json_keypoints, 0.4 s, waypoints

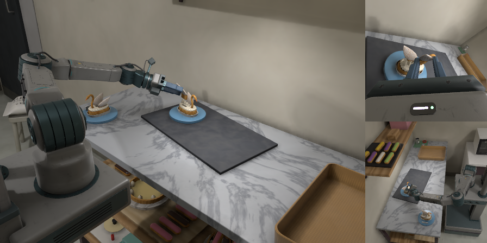R 663 139 950, 62 -72 -30, -40 -63 67, 31. Base. Camera -248 -661 1454, 67 57 -47, 66 -75 2
{"arm": {"points": [588.1, 225.5, 985.8, 673.0, 154.7, 932.6, 652.5, 122.8, 966.6]}, "base": [0.0, 0.0, 0.000]}

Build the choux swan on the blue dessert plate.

{"arm": {"points": [589.5, 224.0, 971.8, 674.0, 152.8, 919.0, 654.1, 121.8, 952.2]}, "base": [-0.1, 0.0, 0.000]}
